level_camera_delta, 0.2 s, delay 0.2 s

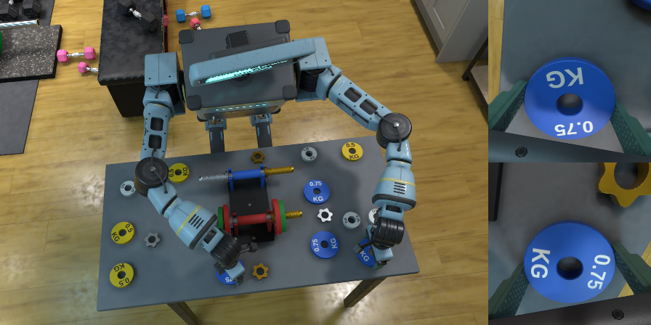R -80 1339 346, 0 100 0, 60 0 -80, 95. L 394 1339 403, 1 100 0, -13 0 99, 95. Base. Camera 2151, -2 87 49, 100 2 0

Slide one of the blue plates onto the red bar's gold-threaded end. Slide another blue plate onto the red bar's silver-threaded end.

R494479502502501496490 L494480503500500504490 B500500500
